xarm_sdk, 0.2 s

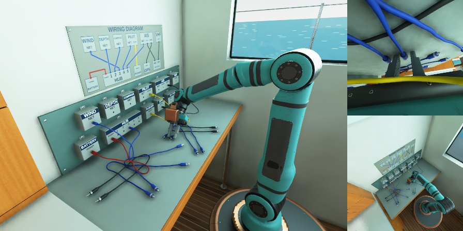R 542 15 16, -6 70 -71, -100 -9 0, 24. Camera 107 696 531, 47 -76 -44, -86 -51 -4
arm.set_servo_cartesian([542.2, 15.3, 16.0, -179.9, 45.0, -84.7])
arm.set_gripper_position(183)

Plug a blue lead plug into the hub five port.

arm.set_servo_cartesian([542.0, 14.9, 16.2, -180.0, 45.1, -84.8])
arm.set_gripper_position(0)
